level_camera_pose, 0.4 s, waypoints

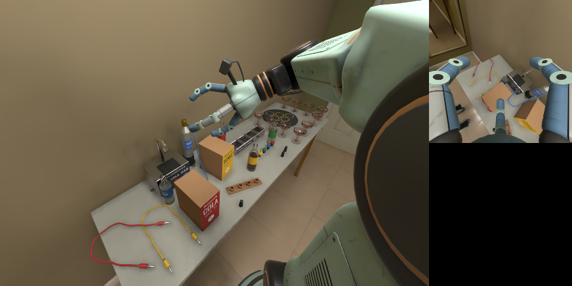R -31 214 374, -86 51 3, 17 22 96, 115, tips 0 -66 147, 56 32 147, -56 33 147. Base. Head -38 38. Camera 771, 0 62 79, 100 0 0
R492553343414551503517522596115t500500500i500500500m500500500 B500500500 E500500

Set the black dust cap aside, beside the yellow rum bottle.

R501575347418554518547547575086t500511500i484491500m515491500
